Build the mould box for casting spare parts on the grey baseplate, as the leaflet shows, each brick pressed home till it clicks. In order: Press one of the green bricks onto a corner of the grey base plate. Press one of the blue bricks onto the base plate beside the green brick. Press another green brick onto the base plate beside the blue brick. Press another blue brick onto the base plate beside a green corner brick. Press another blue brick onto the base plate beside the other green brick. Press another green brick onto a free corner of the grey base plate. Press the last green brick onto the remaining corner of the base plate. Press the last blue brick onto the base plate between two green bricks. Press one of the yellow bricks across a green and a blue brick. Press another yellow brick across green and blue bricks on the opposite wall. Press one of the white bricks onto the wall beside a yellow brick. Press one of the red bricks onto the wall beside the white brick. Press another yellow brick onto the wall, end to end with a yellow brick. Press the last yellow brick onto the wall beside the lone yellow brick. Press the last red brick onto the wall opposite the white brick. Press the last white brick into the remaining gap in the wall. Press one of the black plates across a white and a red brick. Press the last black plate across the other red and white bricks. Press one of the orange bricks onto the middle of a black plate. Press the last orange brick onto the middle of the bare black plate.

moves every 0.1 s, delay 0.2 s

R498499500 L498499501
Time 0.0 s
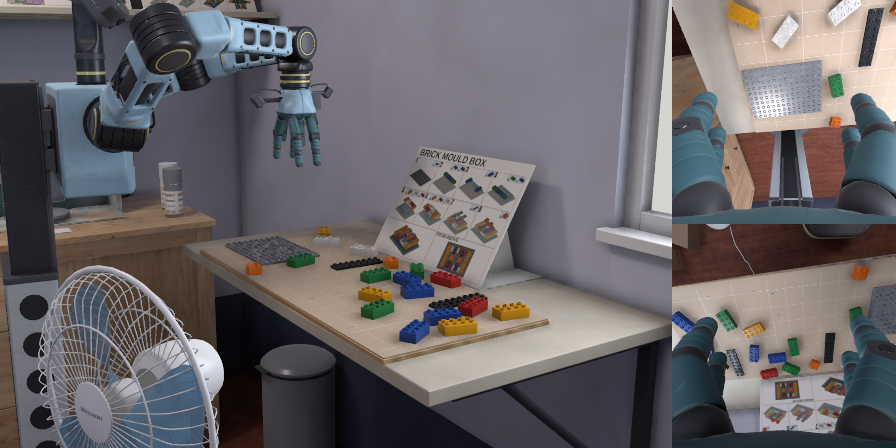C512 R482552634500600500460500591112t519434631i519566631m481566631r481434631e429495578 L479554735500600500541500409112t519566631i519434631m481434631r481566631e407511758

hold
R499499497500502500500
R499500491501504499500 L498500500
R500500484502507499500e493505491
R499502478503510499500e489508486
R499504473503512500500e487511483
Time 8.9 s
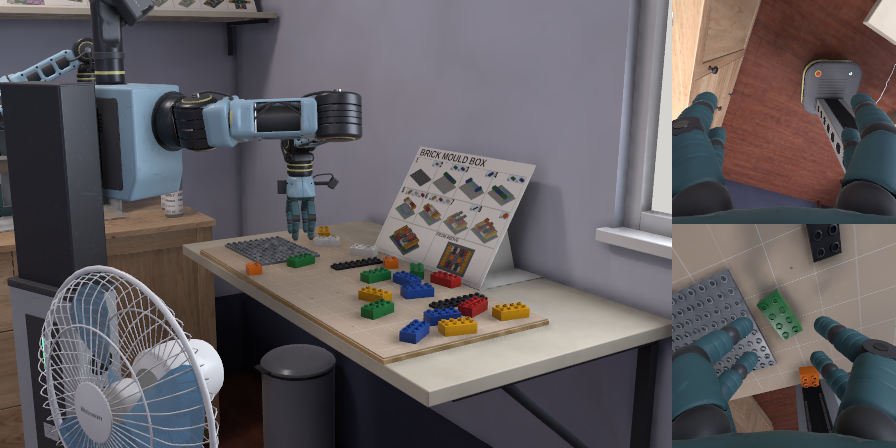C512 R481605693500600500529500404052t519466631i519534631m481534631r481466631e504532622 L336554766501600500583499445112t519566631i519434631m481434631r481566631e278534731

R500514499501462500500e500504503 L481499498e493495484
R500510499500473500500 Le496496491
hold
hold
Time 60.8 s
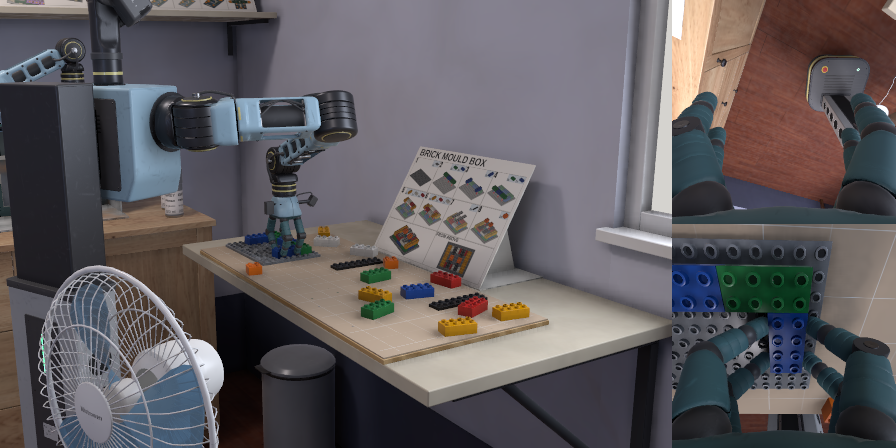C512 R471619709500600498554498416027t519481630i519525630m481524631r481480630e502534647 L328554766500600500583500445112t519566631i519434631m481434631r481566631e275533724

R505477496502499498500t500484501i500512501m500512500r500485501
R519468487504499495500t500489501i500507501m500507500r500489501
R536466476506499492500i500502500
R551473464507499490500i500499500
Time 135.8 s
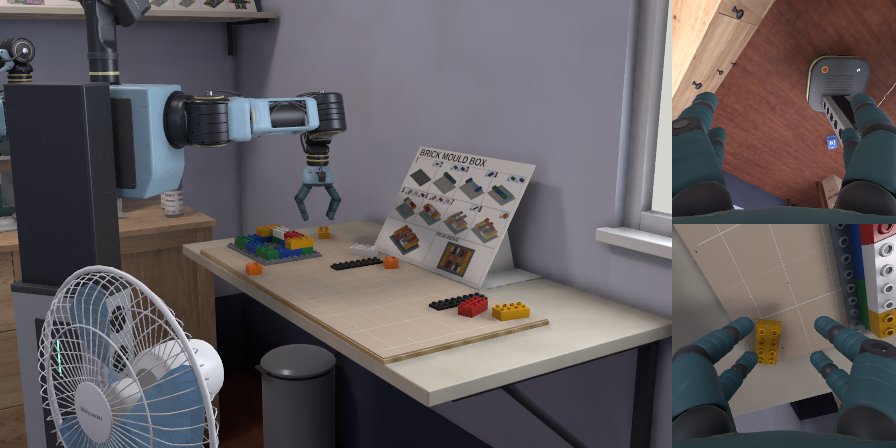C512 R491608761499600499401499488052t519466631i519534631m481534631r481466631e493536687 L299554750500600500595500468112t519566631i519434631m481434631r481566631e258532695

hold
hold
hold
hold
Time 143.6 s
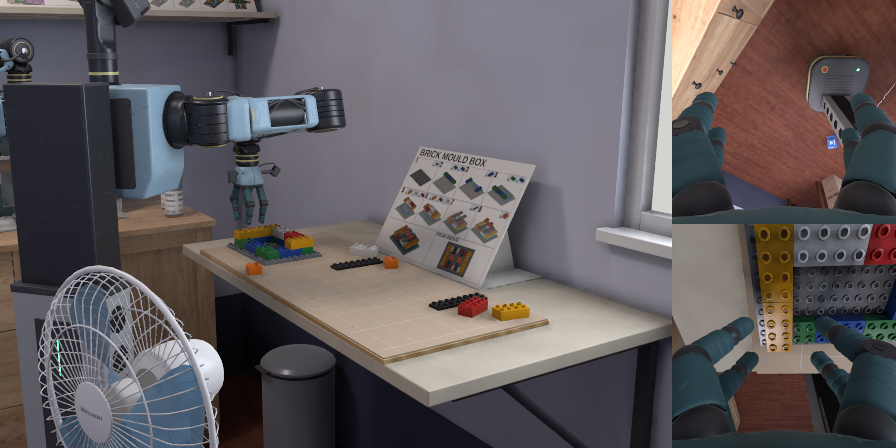C512 R447599736500600499552499414052t519466631i519535631m481534631r481466631e498530678 L299554750500600500595500468112t519566631i519434631m481434631r481566631e258532695

R565478454
R568489452499501500500
R569495451
R569499451
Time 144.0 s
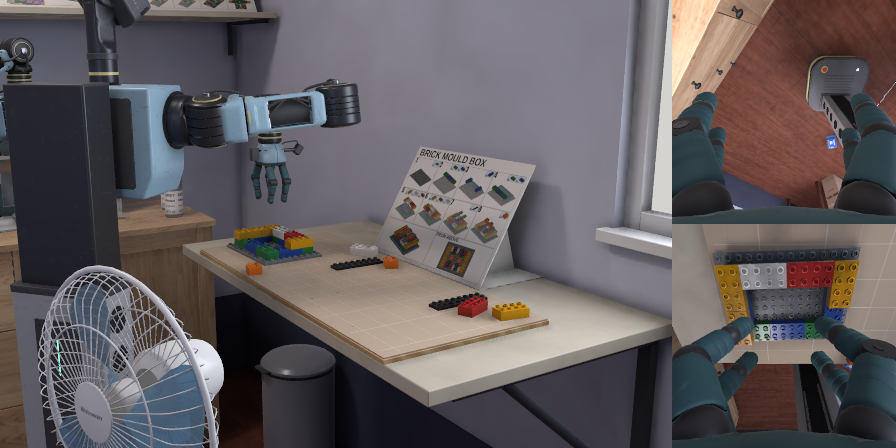C512 R467588723500600500551500414052t519466631i519535631m481534631r481466631e506530653 L299554750500600500595500468112t519566631i519434631m481434631r481566631e258533695

R569500451499501499500
R570501451
R570500450
R570500450e483514454
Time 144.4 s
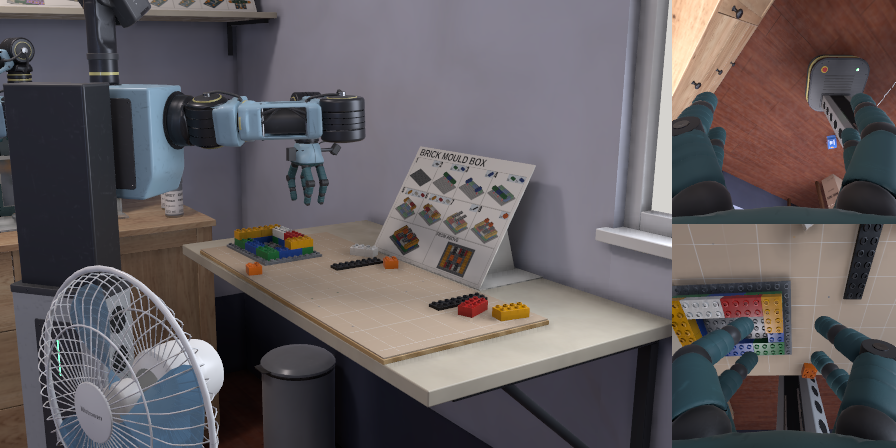C512 R490587707499600500550500413052t519466631i519535631m481534631r481466631e504535629 L299554750500600500595500468112t519566631i519434631m481434631r481566631e258533695

R570500450499501499500e483514461
R569501451e485512470
R569501450e487507476
R569501450500501499500e490505483
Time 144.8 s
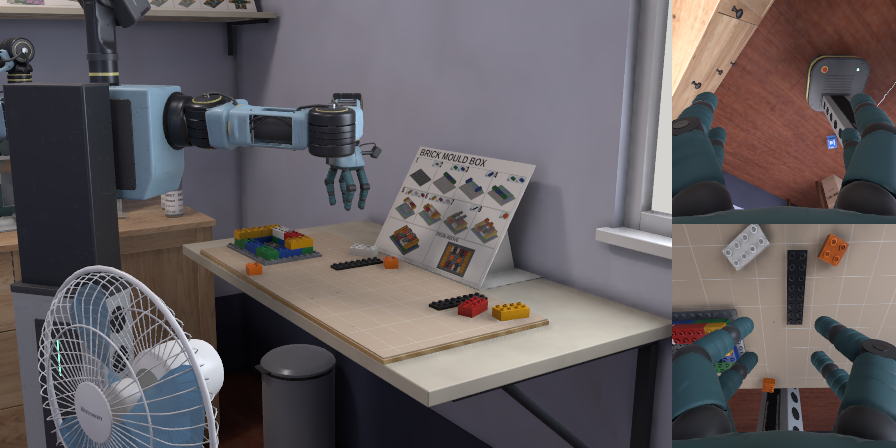C512 R514587690499600500549500413052t519466631i519535631m481534631r481466631e498540615 L299554750500600500595500468112t519566631i519434631m481434631r481566631e258533695

R569500450e494503490
R569500450e498501497
R568501451e503497504
R566503453e506496510
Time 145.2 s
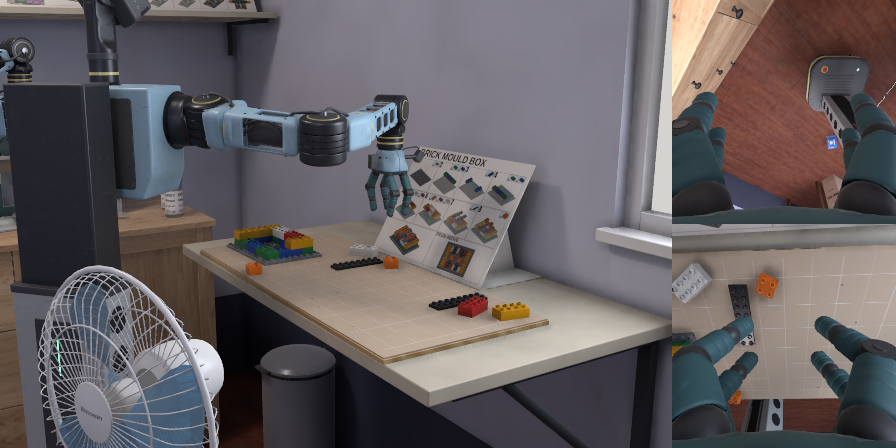C512 R538587673499600501548501412052t519466631i519535631m481534631r481466631e496541611 L299554750500600500595500468112t519566631i519434631m481434631r481566631e258533695

R561504457499501498500e509494515
R548506465e508495515
R534508475e507496513
R519506485
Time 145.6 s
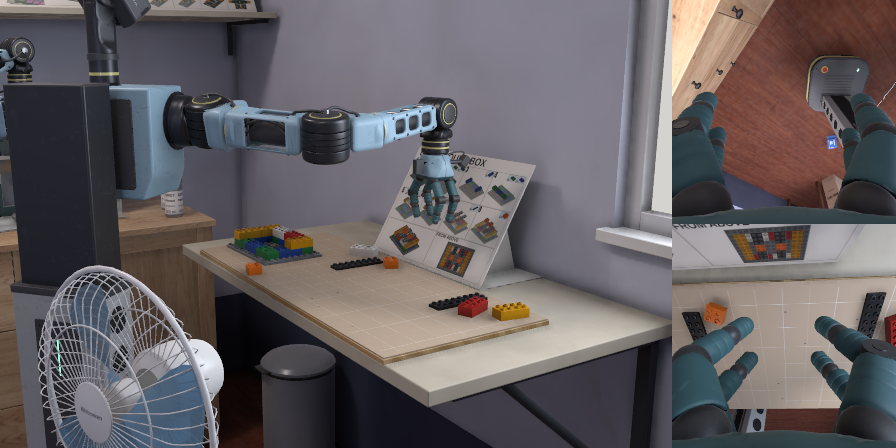C512 R560588658498600501548501412052t519466631i519535631m481534631r481466631e499539615 L300554750500600500595500468112t519566631i519434631m481434631r481566631e258533695

hold
hold
hold
hold
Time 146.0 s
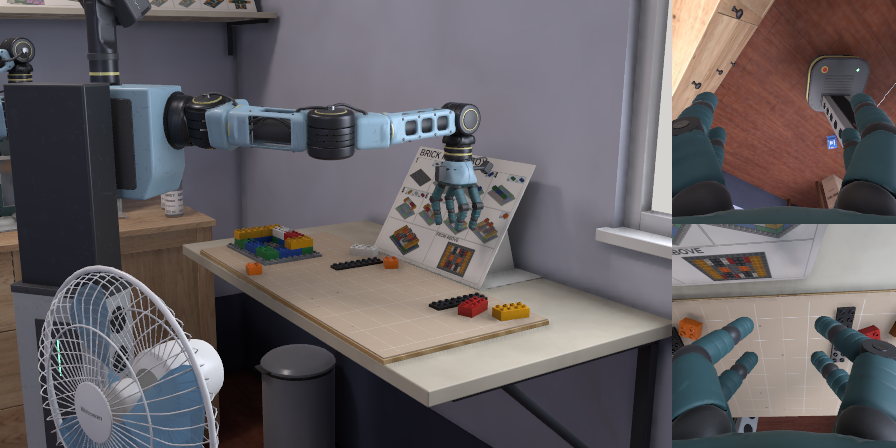C512 R567590653499600500548500412052t519466631i519535631m481534631r481466631e500539617 L300554750500600500595500468112t519566631i519434631m481434631r481566631e258533695

hold
hold
R499499500
R498499500
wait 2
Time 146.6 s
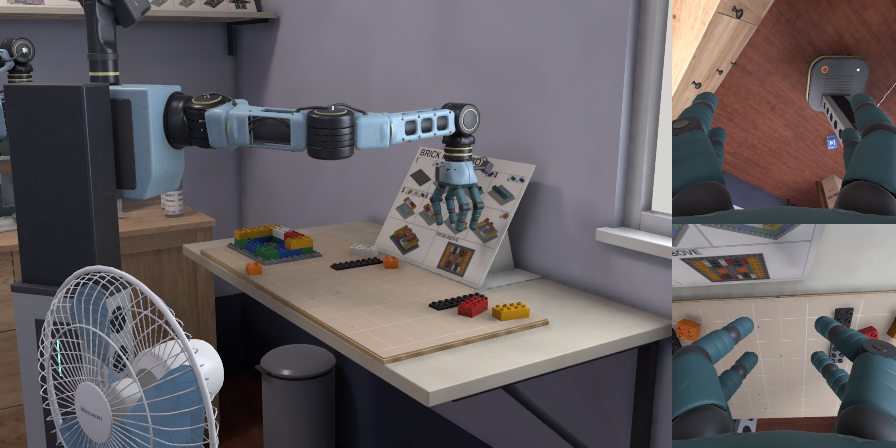C512 R567590653500600500548500412052t519466631i519535631m481534631r481466631e500539617 L300554750500600500595500468112t519566631i519434631m481434631r481566631e258533695

hold
B499499500
B495493496
B487482489
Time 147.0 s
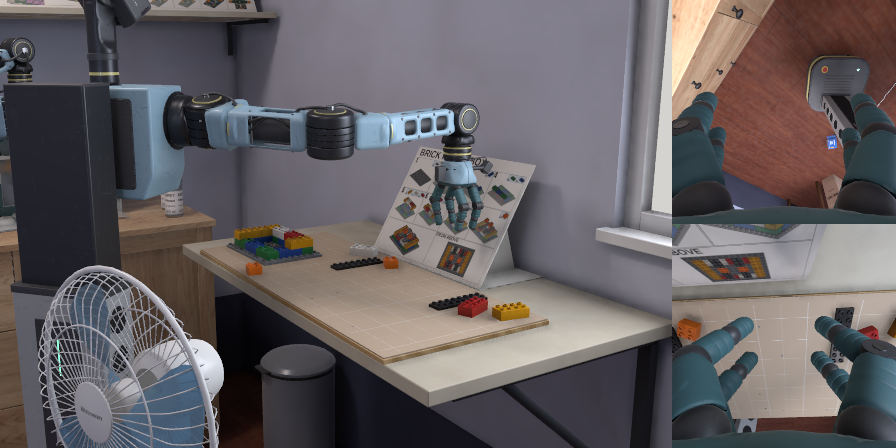C512 R567590653500600500548500412052t519466631i519535631m481534631r481466631e500539616 L300554750500600500595500468112t519566631i519434631m481434631r481566631e258533695

B478470481
R504503494 B471461476
B468457473
B468458474
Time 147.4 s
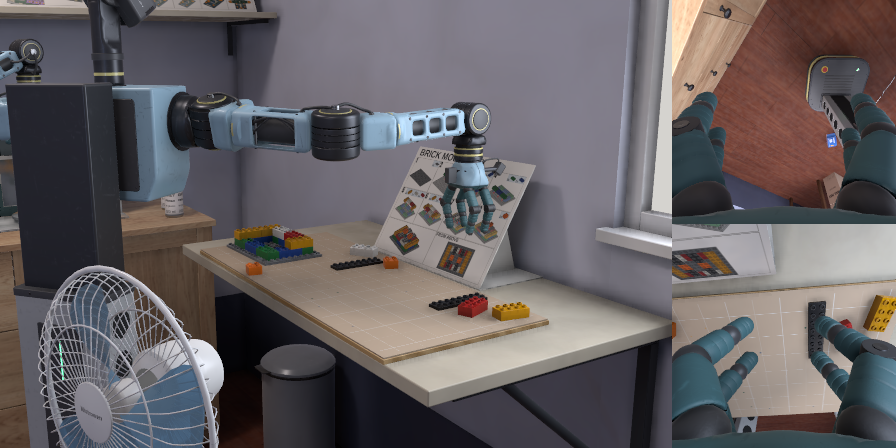C512 R574590632500600499543499410052t519466631i519535631m481534631r481466631e506539598 L313554742500600500593500463112t519566631i519434631m481434631r481566631e269533689

B472463477
R496497504500500500500 B479472482
B488484489
hold
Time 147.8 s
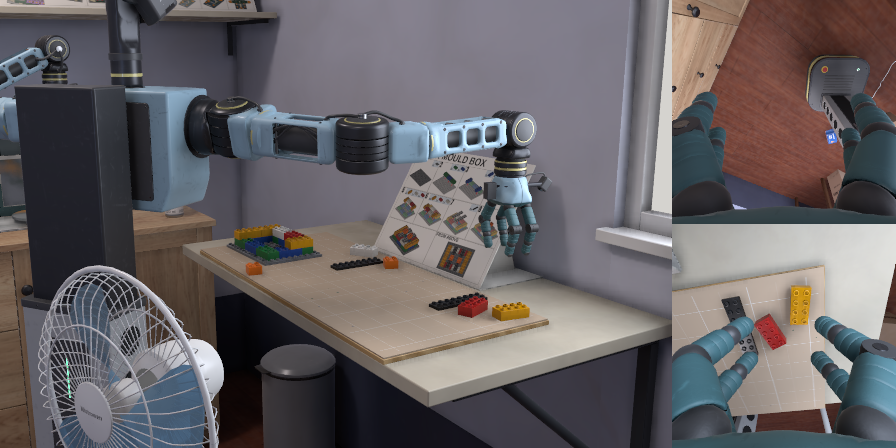C512 R585591600500600500536500407052t519466631i519535631m481534631r481466631e513539572 L332553727500600500590500457112t519566631i519434631m481434631r481566631e283533680

hold
hold
hold
hold
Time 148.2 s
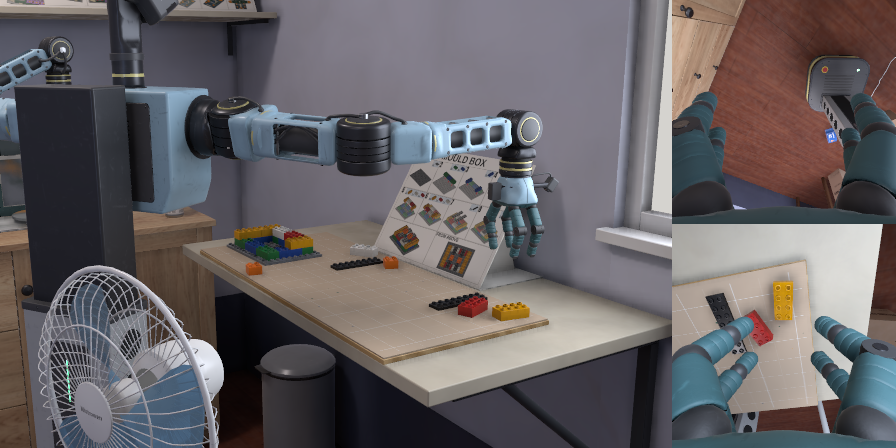C512 R585590599500600500536500407052t519466631i519535631m481534631r481466631e514539570 L332554728500600500590500456112t519566631i519434631m481434631r481566631e284533679

hold
hold
hold
hold
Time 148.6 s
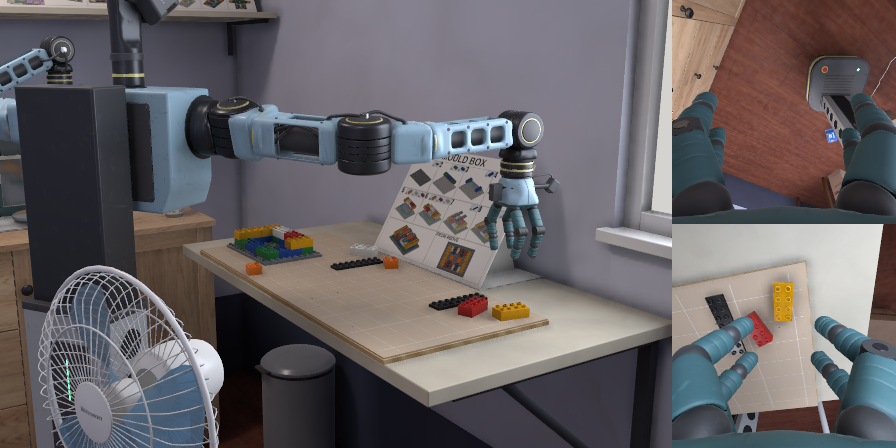C512 R585590598500600500536500407052t519466631i519535631m481534631r481466631e514539570 L333554727500600500590500456112t519566631i519434631m481434631r481566631e284533679

hold
hold
R499510499
R498521500
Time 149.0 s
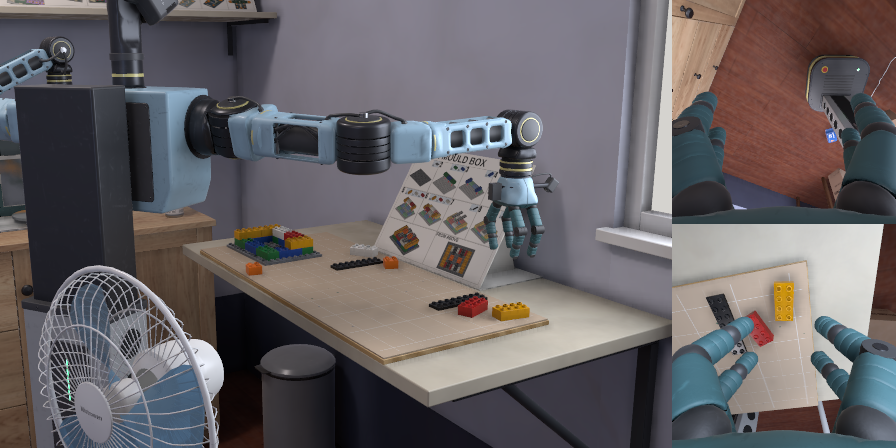C512 R585590598500600500536500407052t519466631i519535631m481534631r481466631e514539570 L333554728500600500590500456112t519566631i519434631m481434631r481566631e284533679

R498536500
R498545499
R499543499
R499534499
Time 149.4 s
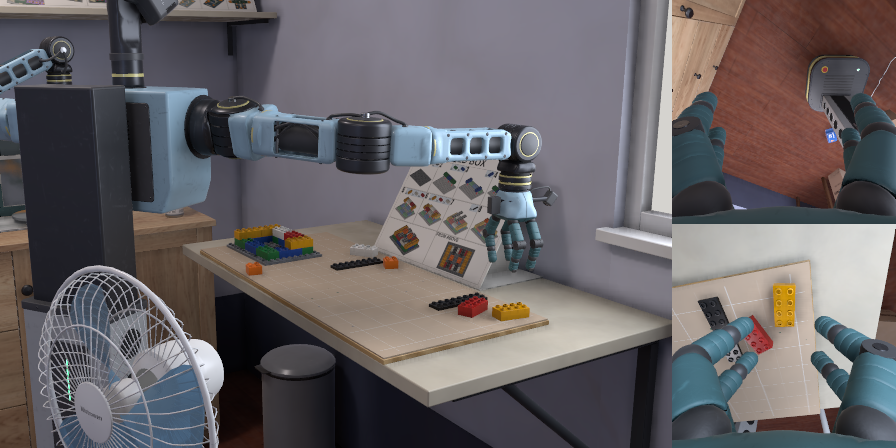C512 R585601598499600500536500407052t519466631i519535631m481534631r481466631e514539571 L332554728500600500590500456112t519566631i519434631m481434631r481566631e284533679

R499520499
hold
hold
hold
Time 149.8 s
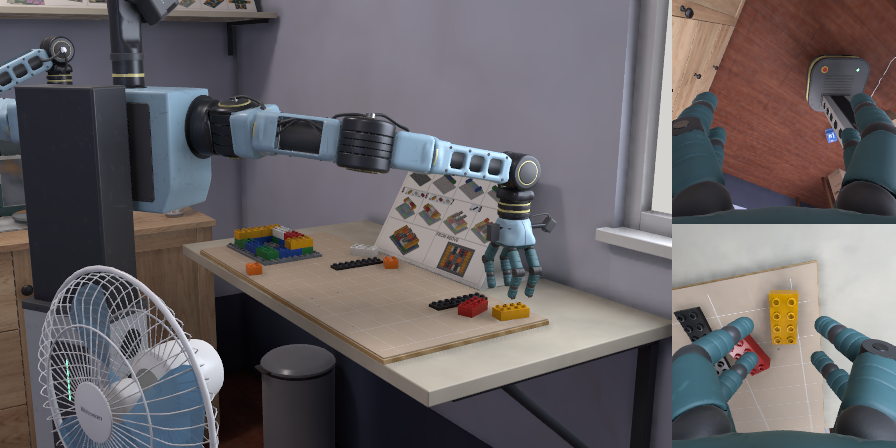C512 R585610598499600500536500407052t519466631i519535631m481534631r481466631e515539572 L333554728500600500590500456112t519566631i519434631m481434631r481566631e284533679

hold
R498509500t500505500i500495500m500495500r500505500
R498519500
R498523500t500505500i500495500
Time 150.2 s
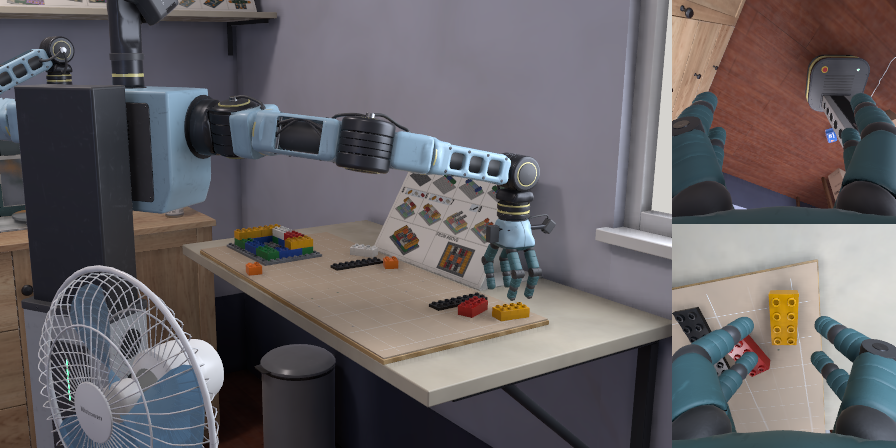C512 R585611598500600500536500407051t519467631i519534631m481534631r481466631e515539572 L333554728500600500590500456112t519566631i519434631m481434631r481566631e284533679

R499521500t500505500i500495500m500495500r500505500
R499516499t500505500i500494500m500495500r500505500
R499511499t500505500i500494500r500505500
R499506499t500505500i500494500m500495500r500505500
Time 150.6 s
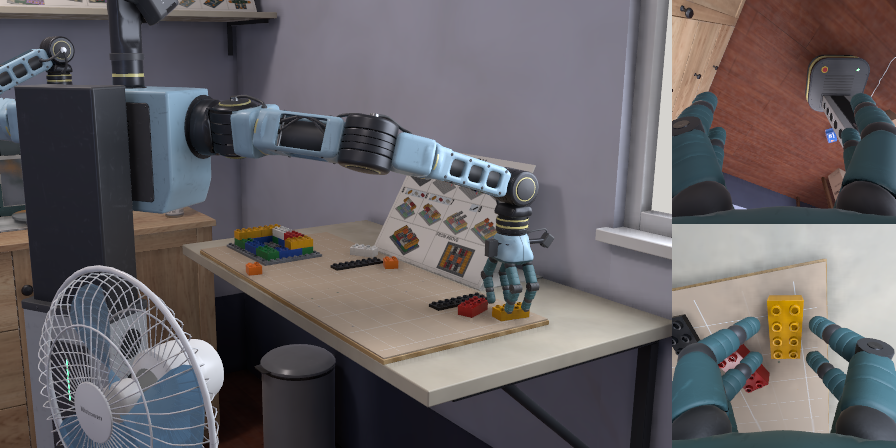C512 R584618598499600500536500407038t519474631i519528631m481528631r481472631e516539574 L333554728500600500590500456112t519566631i519434631m481434631r481566631e284533679

Rt500505500i500494500m500495500r500505500
Rt500505500i500494500m500495500r500505500
Rt500500499i500499500m500495500r500505500
Rt500501500i500497499m500499500r500501500
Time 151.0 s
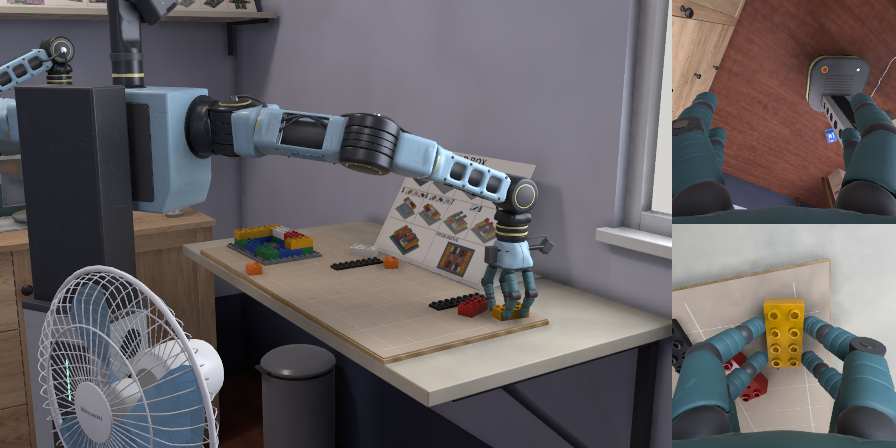C512 R584620598500600500536500407028t519478631i519523632m481523631r481478631e516539575 L332554728500600500590500456112t519566631i519434631m481434631r481566631e284533679

Rt500511496i500482494m500485495r500515495
R499494500t500521492i500468485m500471487r500529487
R498485501t500528487i500460478m500462479r500538479
R491473508500499500500t500526488e491503486
R481463518500498500500i500461478e487504480
